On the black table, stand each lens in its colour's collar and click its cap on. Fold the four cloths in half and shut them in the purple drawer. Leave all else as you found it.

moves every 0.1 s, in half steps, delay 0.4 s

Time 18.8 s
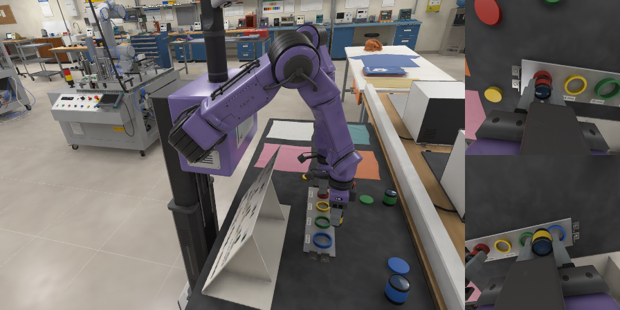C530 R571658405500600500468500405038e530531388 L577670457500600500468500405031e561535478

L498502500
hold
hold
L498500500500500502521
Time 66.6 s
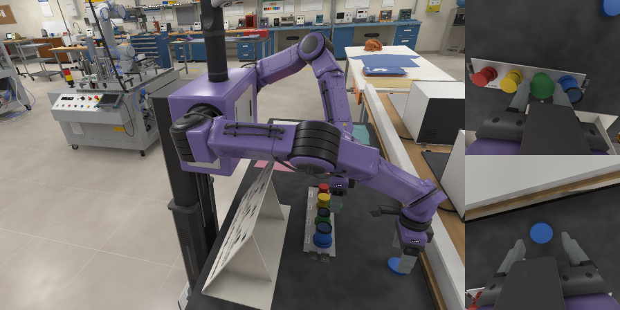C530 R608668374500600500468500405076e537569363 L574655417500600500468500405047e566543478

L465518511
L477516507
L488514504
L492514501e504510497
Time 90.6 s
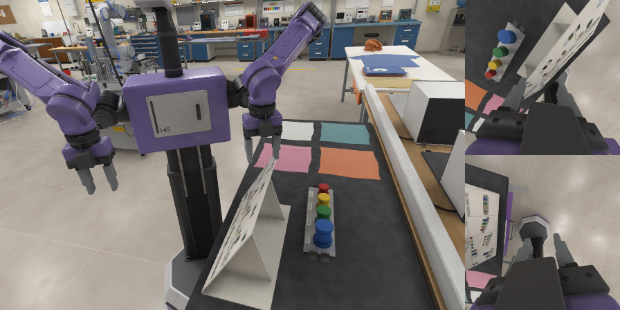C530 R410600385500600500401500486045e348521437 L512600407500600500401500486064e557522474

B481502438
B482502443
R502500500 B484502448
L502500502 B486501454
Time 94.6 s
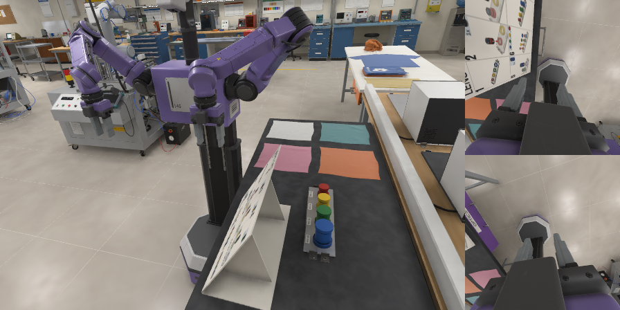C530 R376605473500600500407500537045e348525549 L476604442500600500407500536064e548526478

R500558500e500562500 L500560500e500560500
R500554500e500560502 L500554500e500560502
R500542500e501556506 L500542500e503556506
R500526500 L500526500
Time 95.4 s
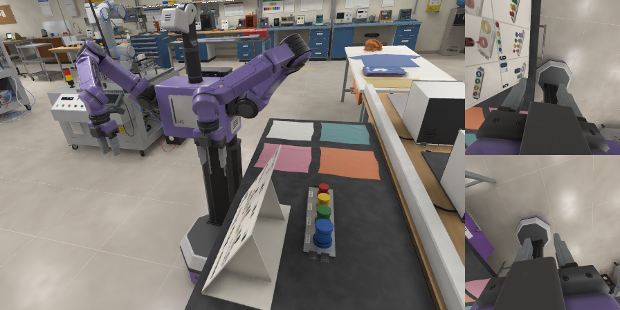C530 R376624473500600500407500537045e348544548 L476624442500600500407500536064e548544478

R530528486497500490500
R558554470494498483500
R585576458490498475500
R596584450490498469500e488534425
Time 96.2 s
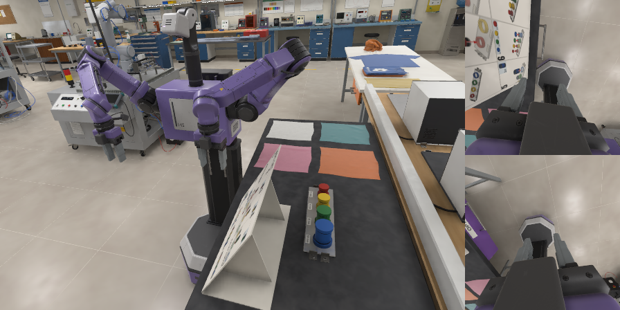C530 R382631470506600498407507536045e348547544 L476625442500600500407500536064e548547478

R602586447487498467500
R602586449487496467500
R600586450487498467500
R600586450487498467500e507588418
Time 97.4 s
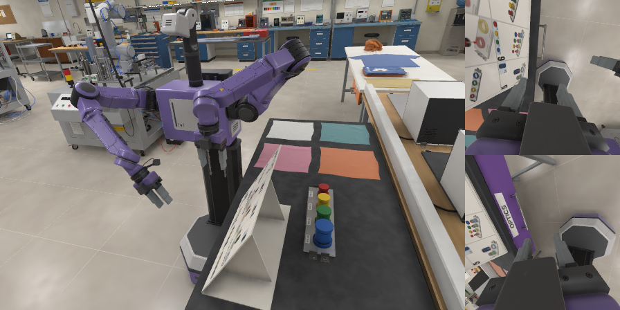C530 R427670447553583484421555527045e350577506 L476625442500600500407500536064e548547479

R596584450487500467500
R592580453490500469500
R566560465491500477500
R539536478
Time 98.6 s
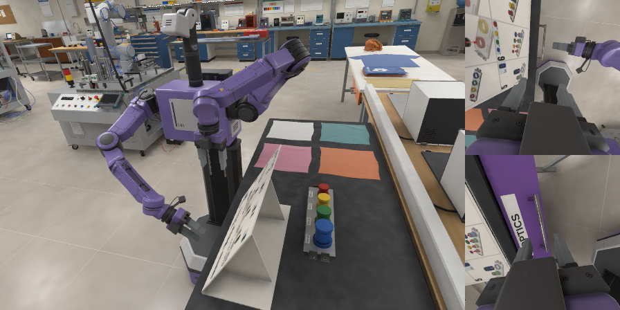C530 R458696430578557476445582517045e363626497 L476625442500600500407500536064e548547478

R564548481
R552540485
R543532488
R537526491
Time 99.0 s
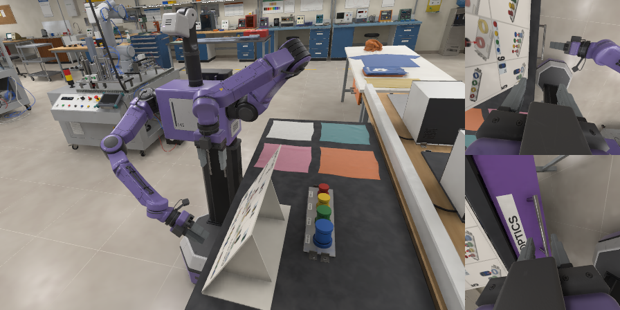C530 R463700429578557476445582517035e369630496 L476625442500600500407500536064e548547478

R527518492
hold
hold
hold
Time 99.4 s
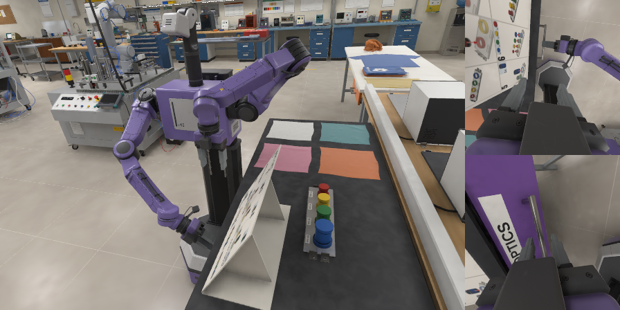C530 R472707426578557476445582516035e380636495 L476625442500600500407500536064e548547478

hold
hold
hold
R500500500500500500465
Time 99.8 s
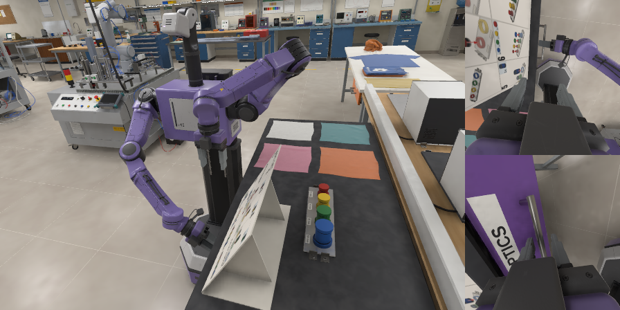C530 R475709425578557476445582517035e385637495 L476625442500600500407500536064e548547478

hold
hold
hold
hold
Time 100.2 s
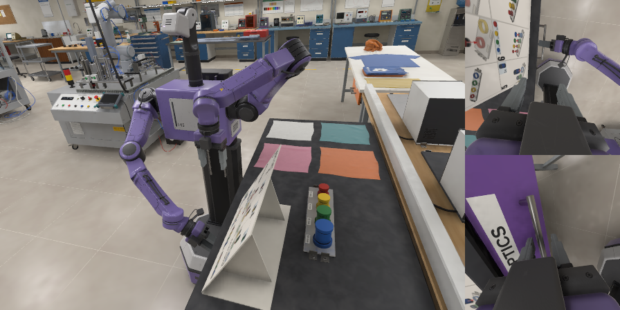C530 R475709425578557476445582517034e385637495 L476625442500600500407500536064e548547478

hold
R490504503
R484504504
R479504507
R473504508
R469504510
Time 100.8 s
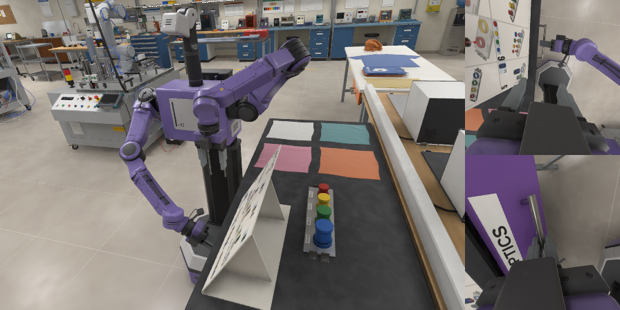C530 R476709425578557476445582516012e385637495 L476625442500600500407500536064e548547478

R467504511
R458504514
R446504518
R436504519
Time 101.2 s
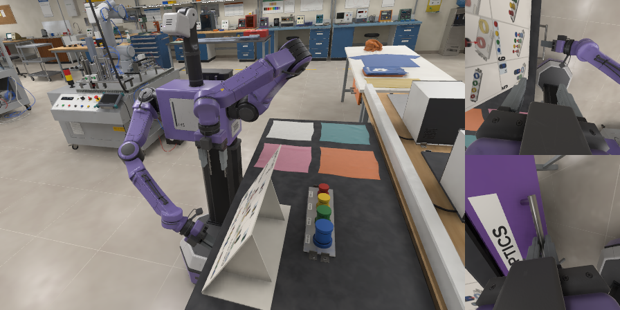C530 R474709426579557476445582516012e384637496 L477625442500600500407500536064e548547478

R430504522
R428504522e441498522
R428504522e441500526
R428504522
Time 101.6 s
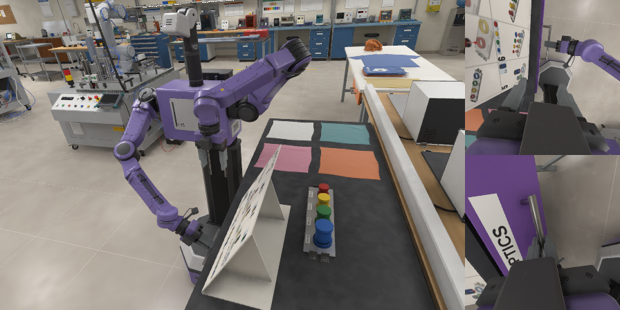C530 R469709427579557475446582516012e379637497 L477625442500600500407500536064e548547478

R428504522
R429504524
R429504524
R429504524
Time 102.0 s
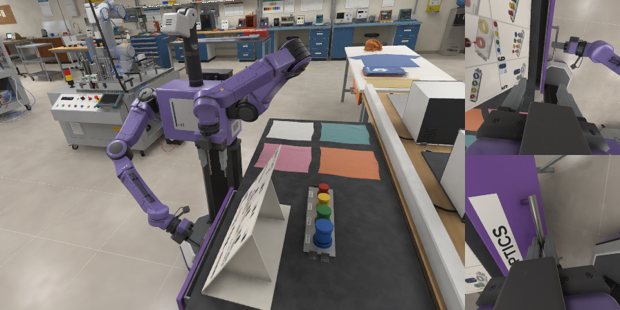C530 R459709430579557475446582516012e370637500 L477625442500600500407500536064e548547478

R429504524
R429504524
R429504524
R429504524
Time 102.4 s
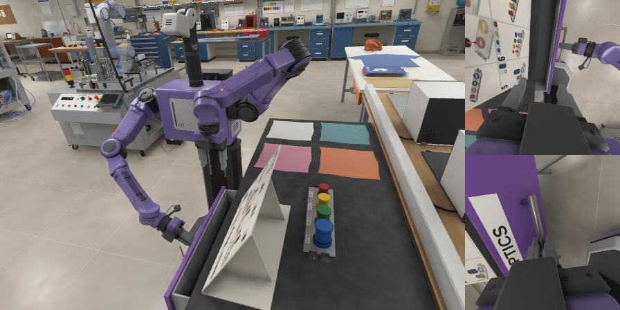C530 R450709433579557475446582516012e362636504 L477625442500600500407500536064e548547478

R429504524
R429504524e461498536
R433504524
R446504520
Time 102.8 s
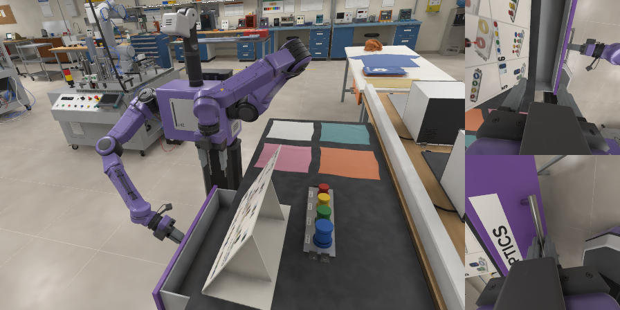C530 R440709436579557475446582516012e356635508 L477625442500600500407500536064e548547478

hold
hold
hold
hold
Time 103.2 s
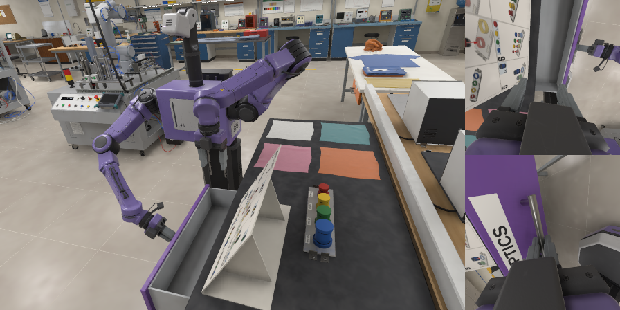C530 R431709438579557475446582516012e350635513 L477625442500600500407500536064e548547478

hold
R479504509
R466504515
R454504517
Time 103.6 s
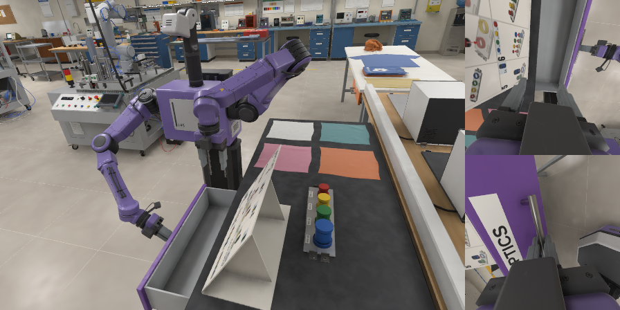C530 R428709439579557475446582516012e348635515 L477625442500600500407500536064e548547478

R448504519
R448504519
R448504519
R448504519
R448504519
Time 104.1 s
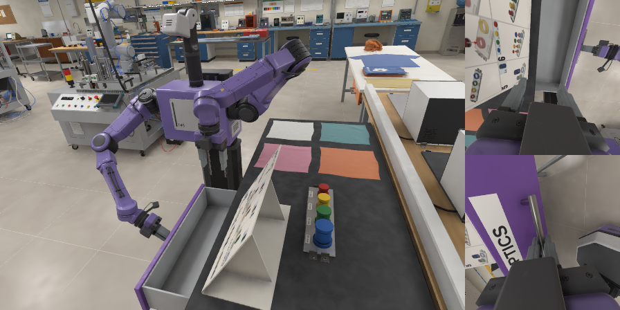C530 R425709440579557475446582516012e347634517 L477625442500600500407500536064e548547479

R446504520
R448504519
R460504516
hold
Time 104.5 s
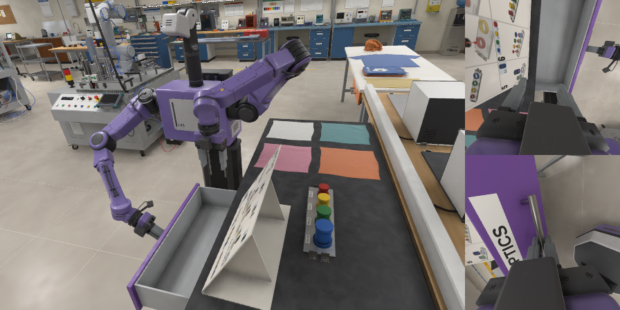C530 R419709442579557475446582516012e344634520 L477625442500600500407500536064e548547479

hold
hold
R491504507
hold
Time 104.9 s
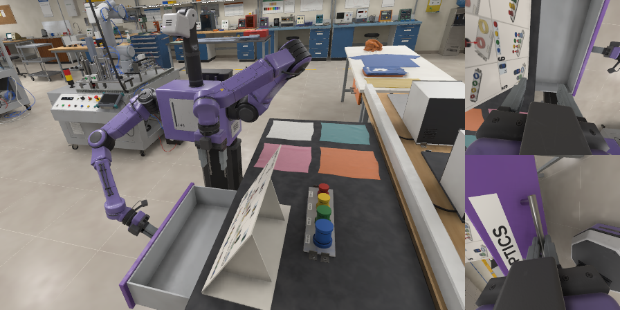C530 R412709444579557475446582516012e341633523 L477625442500600500407500536064e548547478

R489504508
R481504511
R470504514
R460504518e489500522
R456504518
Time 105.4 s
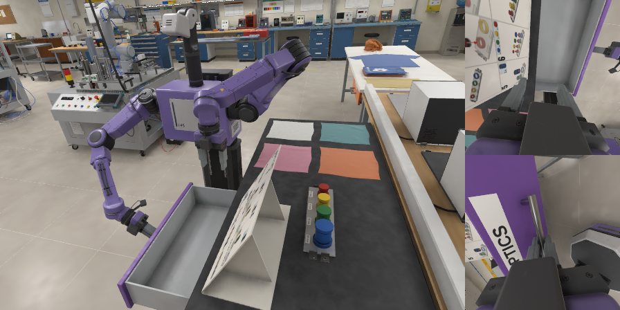C530 R411709444579557475446582516012e341633523 L477625442500600500407500536064e548547479

R454504519
R454504519
R454504519
R452504519
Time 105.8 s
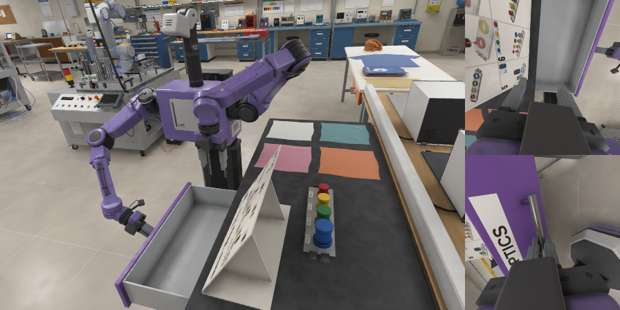C530 R408709445579557475446582516012e340632524 L477625441500600500407500536064e548547479

R454504519
R454504519
R464504517
hold
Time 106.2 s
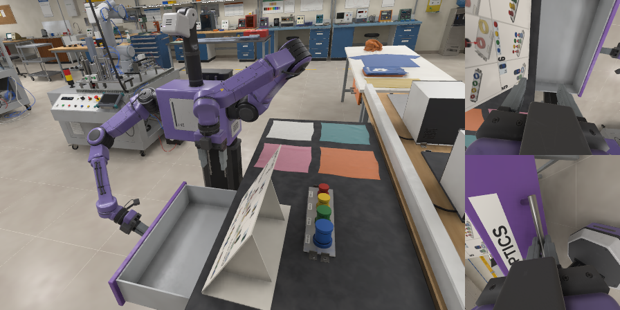C530 R403709447579557475446582516012e339632527 L477625442500600500407500536064e548547478

hold
hold
hold
R480504513
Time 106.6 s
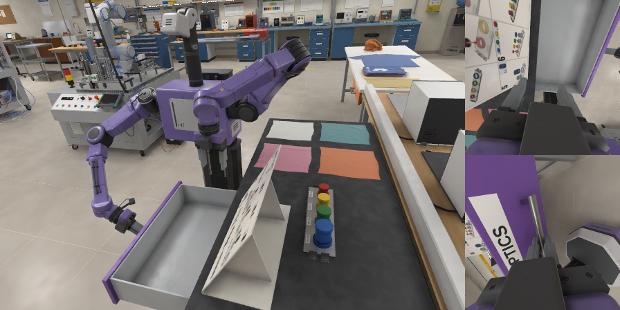C530 R397709448579557476446582516012e337631530 L477625442500600500407500536064e548547478

R468504515
R458504518
R454504521
R452504521
R452504521
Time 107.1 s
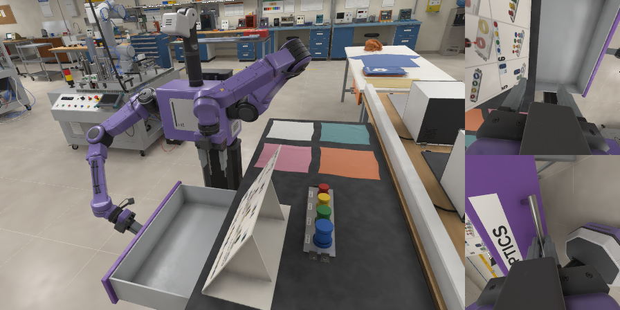C530 R397709448579557476446582516012e337631530 L477625442500600500407500536064e548547478

R452504521
R454504521
R464504517
hold
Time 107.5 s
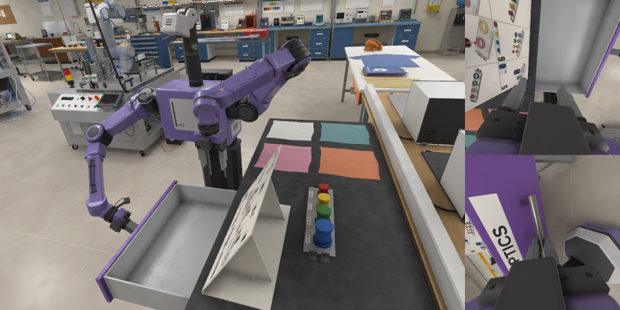C530 R391709450579557475446582516012e336630532 L477625441500600500407500536064e548547478

hold
hold
hold
R495502507
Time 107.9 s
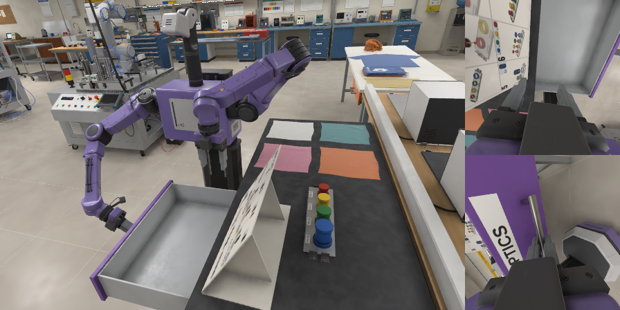C530 R386709452579557476446582516012e335630534 L477625442500600500407500536064e548547478

R498502502502500502523e500504502
R500502502
hold
hold
R498496498
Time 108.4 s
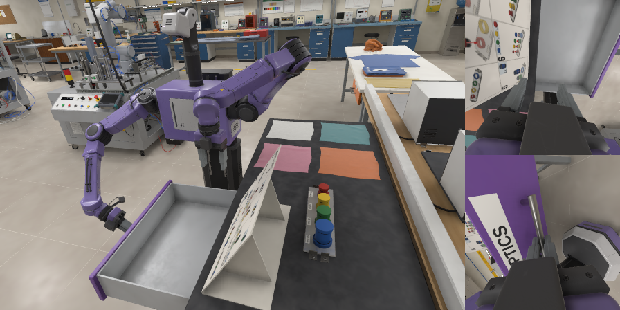C530 R385709452579557476446582516012e334629534 L477625442500600500407500536064e548547478

R478482505 L502500500
R455466512
R436454519
R430450522
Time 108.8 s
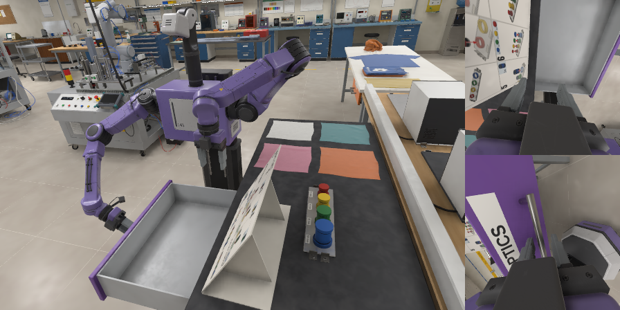C530 R385709452578557476445582517035e334630534 L476625442500600500407500536064e548547478

R446460518
hold
hold
hold
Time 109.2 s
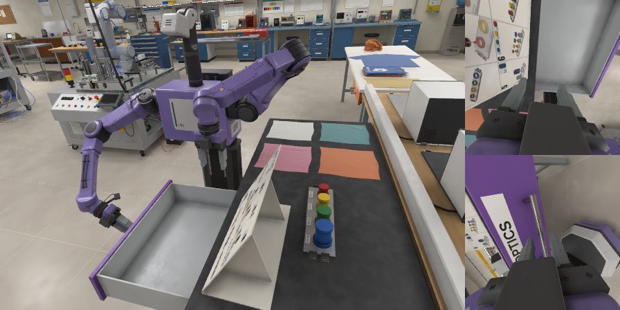C530 R379704454578558476445582517035e332627537 L476625442500600500407500536064e548547479

hold
hold
R499480504501494510500
R499460510503488520500
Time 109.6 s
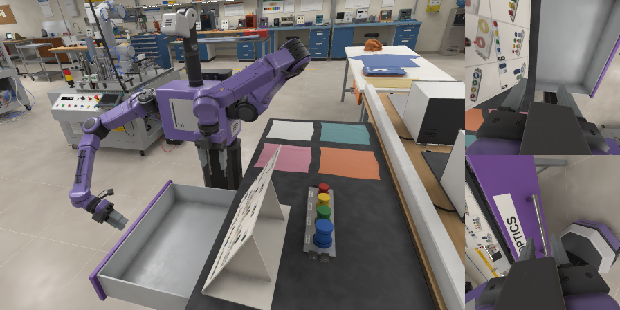C530 R374700456578558476445582517035e330624540 L477625442500600500407500536064e548547479

R498442514502482528500
R500436516504480532500e485452508
R498434516504478532500
R498432514504478532500 L498500500500498500486
R496430515505478534500 L492504503500488500500e497502494
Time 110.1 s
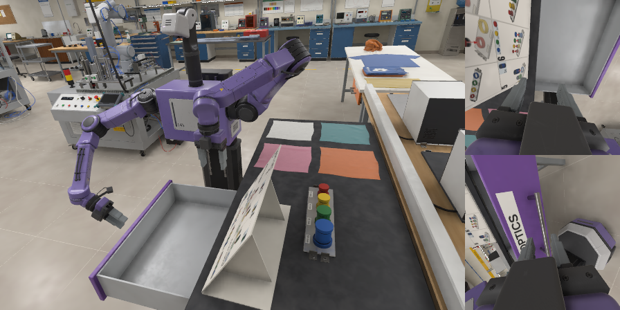C530 R373697456576562479440579516035e329622540 L476625442500600500407500536064e548547479

R496430515505478534500 L486506504500476500500e494506487
R496430517505478534500 L481510507500468500500e493510481
R496430517505478534500 L479510507500462500500e491510479
R498430514504478532500 L477510509500462500500e491510479
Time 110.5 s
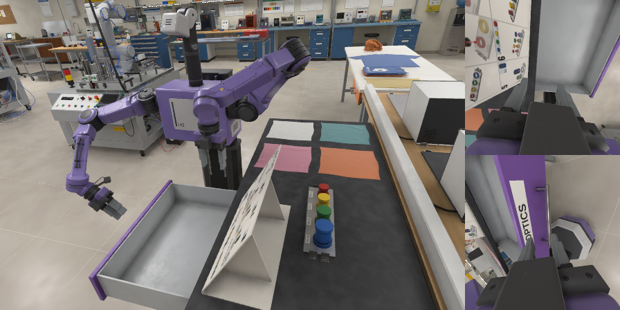C530 R373687459566574488427567510035e327614542 L476625442500600500407500536050e548547478

R498432514502478532515 L477510509500460500500e491510479
R508442513500474526500 L477510509500460500500e491510477
R518452512497470521500 L477512509500460502500e489508479
R528460510494466515500 L477512507500460502500e484500484
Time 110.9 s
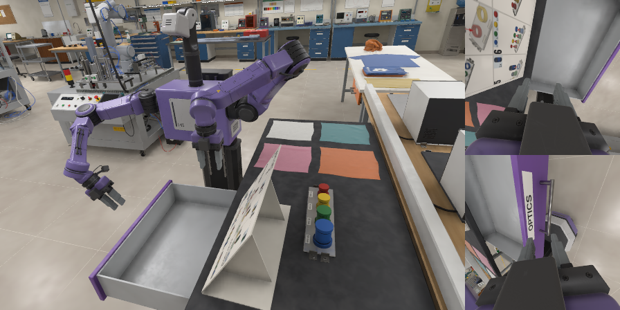C530 R373676461553585497415553502035e326607542 L474627443500600500402500520050e547548476

R532464510492464513500 L477512507500460502500e479492493
R534466509491464511500 L477512507500460500500e471484498
R534466509491464511500 L477510509500460500500
R534466509491464511500 L477510509500460500500
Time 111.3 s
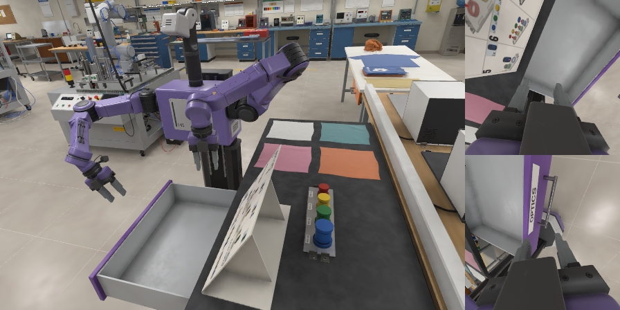C530 R374668463541591503409541490050e326603541 L470628444500600500400500499050e545549473

R533466507491464511500 L477510509500460500500
R534466509491464511500 L479510507500462500500
R533466507491464511500 L477510507500462500500
R534466509491464511500 L477510507500460500500e468484504
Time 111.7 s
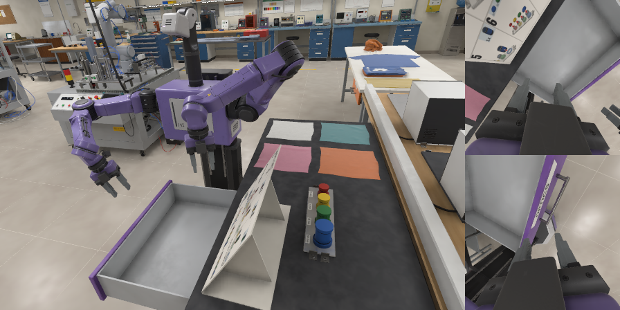C530 R379662465534594506411534471050e327600538 L467630445500600500402500478050e542547472

R533466507491464511500 L477512509500460500500
R533466507491464511500 L477512509500460502500
R531466508492464513500e511486474 L479512509500460502500
R533466507492464513500 L477510507500460502500
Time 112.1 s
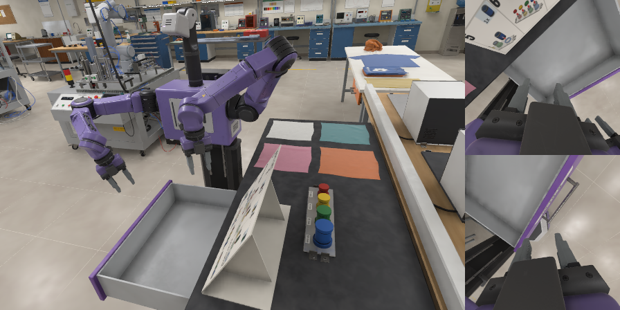C530 R384657466527596507416527453050e327597535 L463632446500600500409500459050e536543473

R533468507491464511500 L477510509500460500500
R533468507491464511500 L477510509500460500500
R533466507491464511500 L477512509500460500500
R533466507491466511500 L477512507500460500500e465488509
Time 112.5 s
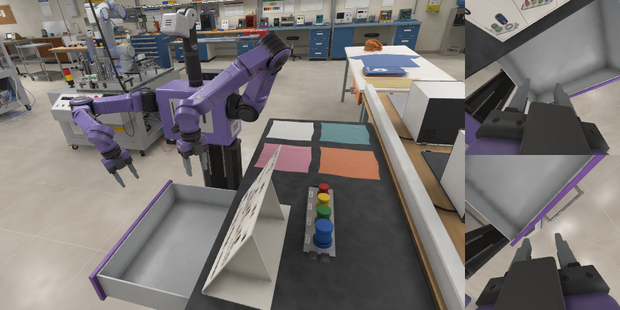C530 R389652467519598507425519437050e329595531 L460633448500600500420500440050e531541474

R533466507491466511500 L479510507500462500500
R533466505491464511500 L477510507500462500500
R533466505491464511500 L477510509500460500500
R533464505491464511500e520480471 L477512509500460500500
